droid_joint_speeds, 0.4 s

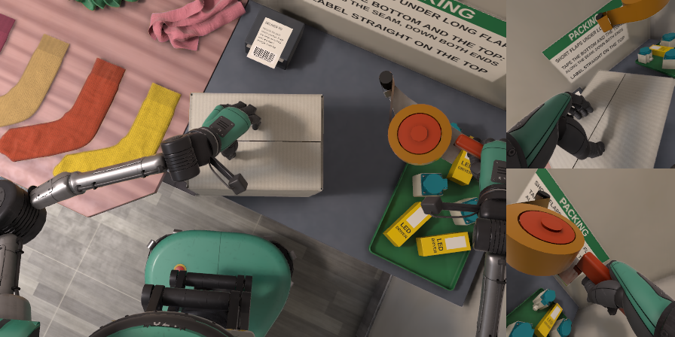R joints -31 59 45 116 48 -59 10, 425 -543 337, 23 -27 -94, 96 -12 27, 0, tips 38 73 95, 19 33 99, 6 30 76, -8 25 74, -18 27 82. L joints 58 23 -70 105 40 -70 48, 442 -88 249, -5 -13 -99, -86 50 -3, 60, tips 15 -9 125, 21 -84 125, 4 -84 125, -13 -85 122, -28 -87 109. Torso joints 395. Base. Camera 269 -131 1199, 12 2 -99, 8 -100 -1

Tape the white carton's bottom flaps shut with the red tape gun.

[0.13, 0.14, 0.08, -0.34, 0.78, 0.40, -0.99, 1.00, 0.000, 0.000, 0.000, 0.000, 0.000, 0.000, 0.000, 0.000, 0.000, 0.000, 0.000, 0.000, 0.000, 0.000, 0.000, 0.00, 0.00, 0.00, 0.00, 0.00, 0.00, 0.00, 0.40, 0.000, 0.000, 0.000, 0.000, 0.000, 0.000, 0.000, 0.000, 0.000, 0.000, 0.000, 0.000, 0.000, 0.000, 0.000, 0.000, 0.000, 0.000, 0.000]
